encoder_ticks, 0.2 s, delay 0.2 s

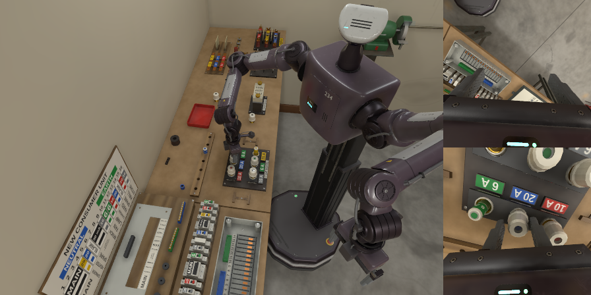R joints 52 53 -77 106 -77 -27 151, 385 -217 84, 0 0 -100, 22 98 0, 43. L joints -3 139 -3 97 -74 48 103, 403 481 470, 0 0 -100, 0 100 0, 110. Torso joints 923. Base. Camera 771 594 1249, -24 -59 -77, -90 43 -5
2636,2651,1167,3259,1167,1745,3763,43,2012,3630,2010,3147,1202,2590,3225,110,923,0,0,2048

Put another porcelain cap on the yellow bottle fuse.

2823,2745,981,3376,1212,1824,3409,47,2016,3630,2009,3150,1201,2590,3226,110,923,0,0,2048
